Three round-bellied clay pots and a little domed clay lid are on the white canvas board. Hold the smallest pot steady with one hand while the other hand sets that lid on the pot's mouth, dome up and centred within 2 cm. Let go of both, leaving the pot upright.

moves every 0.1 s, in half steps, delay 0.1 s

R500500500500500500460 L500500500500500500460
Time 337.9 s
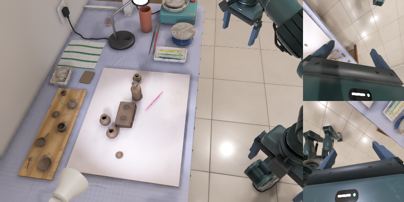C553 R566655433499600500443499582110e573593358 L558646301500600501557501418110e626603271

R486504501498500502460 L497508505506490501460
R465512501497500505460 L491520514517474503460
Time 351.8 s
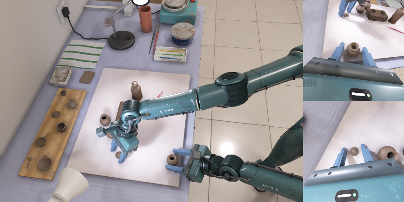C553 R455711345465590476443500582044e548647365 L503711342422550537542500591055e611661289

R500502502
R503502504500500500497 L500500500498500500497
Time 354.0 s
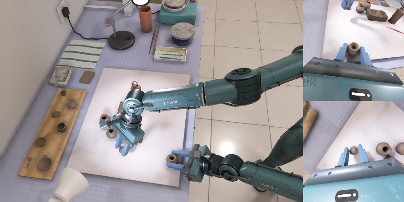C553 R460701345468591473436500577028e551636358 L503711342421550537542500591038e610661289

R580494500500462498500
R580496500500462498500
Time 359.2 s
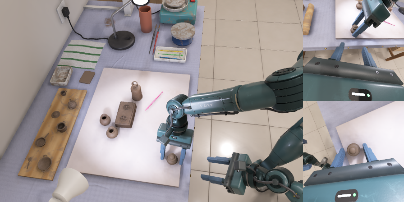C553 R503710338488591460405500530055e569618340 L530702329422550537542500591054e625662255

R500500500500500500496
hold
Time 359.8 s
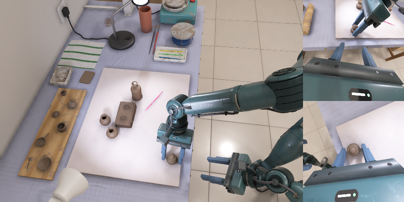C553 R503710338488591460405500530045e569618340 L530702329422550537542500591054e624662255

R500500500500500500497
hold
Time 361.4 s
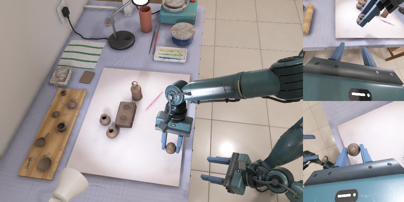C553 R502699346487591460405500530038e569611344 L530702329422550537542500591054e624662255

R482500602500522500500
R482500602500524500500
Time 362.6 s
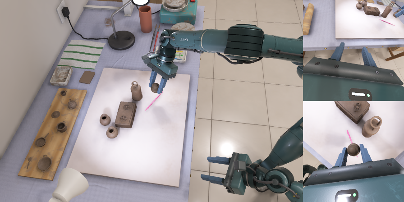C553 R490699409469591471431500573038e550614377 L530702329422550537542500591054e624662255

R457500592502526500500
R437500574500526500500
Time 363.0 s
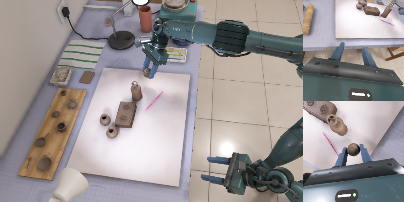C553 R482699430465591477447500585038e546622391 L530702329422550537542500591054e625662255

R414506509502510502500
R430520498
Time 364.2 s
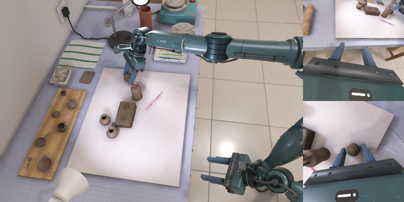C553 R460710435462591482457500590048e544645408 L530702329422550537542500591054e624662255

hold
hold
R502480500
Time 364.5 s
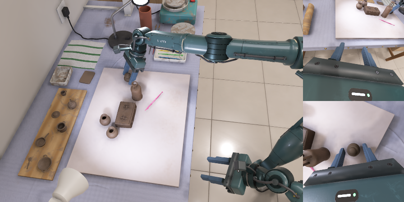C553 R460710435462591482456500590054e544645408 L530702329422550537542500591054e624662255

R504456499
R513434502
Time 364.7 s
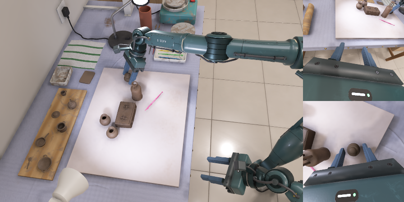C553 R460709435462591482456500590054e544644407 L530702329422550537542500591054e624662255

R524422505
R536420507
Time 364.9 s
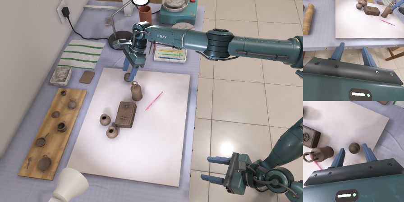C553 R461702435462591482456500590054e544638405 L530702329422550537542500591054e624662255

R544426507
R542438506
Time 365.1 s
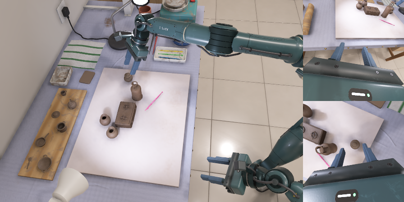C553 R464693436462591482456499590054e544630401 L530702329422550537542500591054e624662255

R534452505
R519474504498500498500
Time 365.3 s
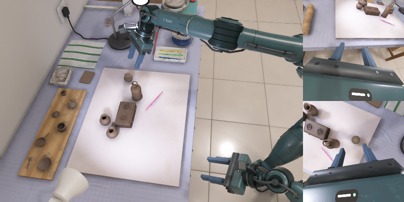C553 R469686437461590482456499590054e545623398 L530702329422550537542500591054e624662255

R506492501
hold
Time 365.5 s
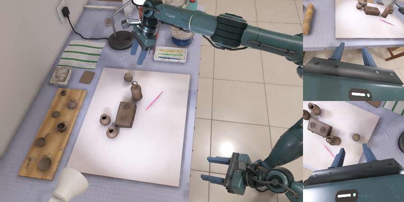C553 R472683437462591482456500590054e546620397 L530702329422550537542500591054e624662255

hold
hold
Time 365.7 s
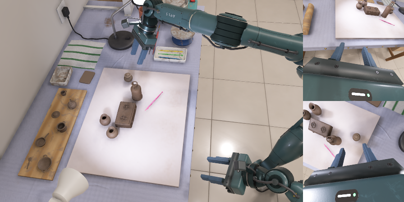C553 R472683437462591481456500590054e546620397 L530702329422550537542500591054e624662255

hold
hold
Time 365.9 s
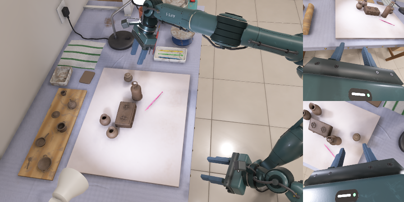C553 R472683437462591481456500590054e546620397 L530702329422550537542500591054e624662255

hold
hold
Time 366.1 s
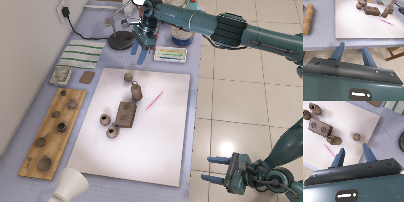C553 R472683437462591481456500590054e546620397 L530702329422550537542500591054e624662255

hold
hold
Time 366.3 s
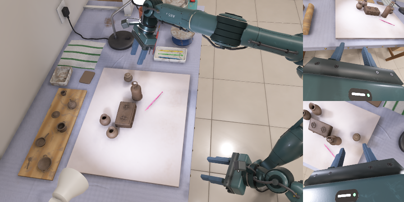C553 R472683437462591481456500590054e546620397 L530702329422550537542500591054e624662255

hold
hold
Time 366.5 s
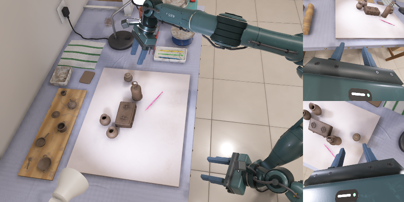C553 R472683437462591481456500590054e546620397 L530702329422550537542500591054e624662255

done
